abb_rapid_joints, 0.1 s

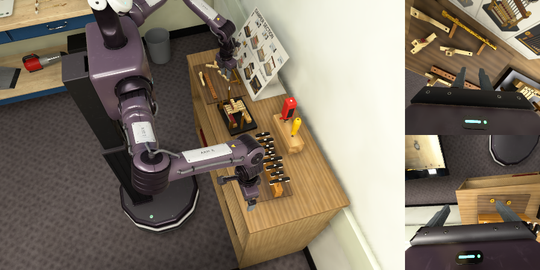R joints 5 108 -19 107 -71 14 106, 362 -496 213, 0 0 -100, 0 100 0, 110. L joints 99 32 -128 87 -57 10 -9, 520 207 85, 0 0 -100, 44 -90 0, 30. Torso joints 839. Base. Camera 149 -869 1229, 11 54 -83, 96 -26 -4
T_ROB_R: MoveAbsJ [4.5,108.4,-18.6,107.1,-71.4,13.5,105.6], vmax, fine, tool0;
T_ROB_R: g_MoveTo 110.0;
T_ROB_L: MoveAbsJ [99.1,32.0,-128.3,86.7,-56.8,9.5,-9.0], vmax, fine, tool0;
T_ROB_L: g_MoveTo 30.3;
Set_torso [839.4];
Set_base [0.0,0.0,0.0];

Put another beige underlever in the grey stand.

Set_base [-0.1,0.1,0.0];
